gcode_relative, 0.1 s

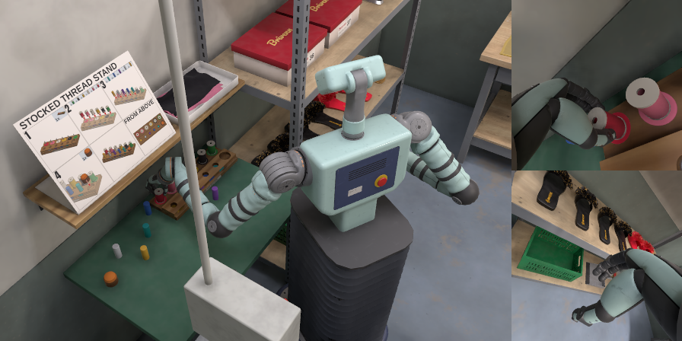R 223 -300 9, 0 0 -100, 100 1 0, 55, tips 13 5 105, 18 73 105, 3 73 106. L 473 534 63, 0 -1 -100, -72 -69 1, 28, tips 13 -17 104, 18 -58 105, 3 -59 105. Base. Camera -938 770 1544, 64 -30 -71, -44 -90 -2

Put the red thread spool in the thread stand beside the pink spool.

T1 G91 G1 X0.0 Y0.0 Z0.0 A0.0 B0.0 C0.0 S55.8
T2 G91 G1 X0.0 Y0.0 Z0.0 A0.0 B0.0 C0.0 S13.2
T2 M100 (thumb) 0.0 -1.0 0.0
T2 M100 (index) -0.1 1.8 0.0
